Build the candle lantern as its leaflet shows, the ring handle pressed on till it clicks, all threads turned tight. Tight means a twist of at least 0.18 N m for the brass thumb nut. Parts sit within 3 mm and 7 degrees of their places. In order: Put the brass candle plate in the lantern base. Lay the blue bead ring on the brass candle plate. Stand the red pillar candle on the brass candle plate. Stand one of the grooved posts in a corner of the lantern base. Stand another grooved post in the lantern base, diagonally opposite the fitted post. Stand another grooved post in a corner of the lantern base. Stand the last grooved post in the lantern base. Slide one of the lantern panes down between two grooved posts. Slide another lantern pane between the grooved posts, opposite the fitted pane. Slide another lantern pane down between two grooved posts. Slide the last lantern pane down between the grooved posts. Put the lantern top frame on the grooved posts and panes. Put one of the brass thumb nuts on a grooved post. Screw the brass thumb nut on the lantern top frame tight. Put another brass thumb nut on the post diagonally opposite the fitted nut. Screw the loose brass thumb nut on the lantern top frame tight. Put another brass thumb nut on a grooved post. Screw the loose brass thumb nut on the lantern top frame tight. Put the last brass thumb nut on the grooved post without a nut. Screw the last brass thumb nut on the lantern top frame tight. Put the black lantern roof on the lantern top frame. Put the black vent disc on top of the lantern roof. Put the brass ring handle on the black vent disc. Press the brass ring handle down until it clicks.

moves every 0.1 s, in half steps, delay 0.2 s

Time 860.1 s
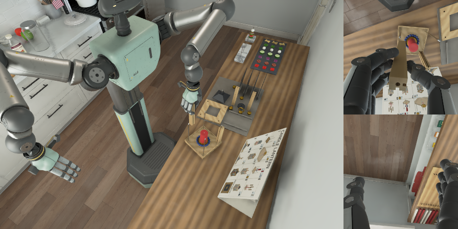C552 R372691335500600500596500474126t500425645i523574647m500574647r477574647e337600400 L511708420498600498578503563017t500517645i523488646m500481647r477488646e550614483

hold
hold
hold
hold
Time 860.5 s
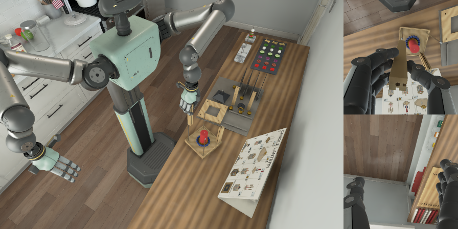C552 R372691336500600500596500474126t500425645i523574647m500574647r477574647e337600400 L510708420497600498577503564017t500517645i523488646m500481647r477488646e549614481

hold
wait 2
L495498512
L490498517
L488500517
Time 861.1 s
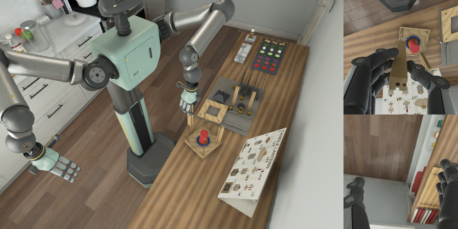C552 R372691335500600500596500474126t500425645i523574647m500574647r477574647e337600400 L510708419497600498577503564017t500517645i523488646m500481647r477488646e549614481

L490504515
L495504510
hold
hold
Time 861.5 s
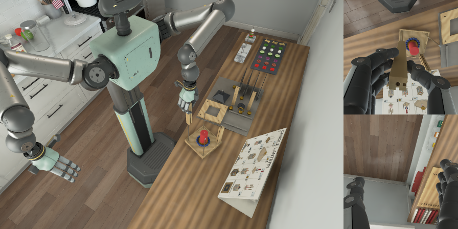C552 R372691336500600500596500474126t500425645i523574647m500574647r477574647e337600400 L508709422497600498577503564017t500517645i523488646m500481647r477488646e549615482

L500502502
L500504500
L500506502
L500508502
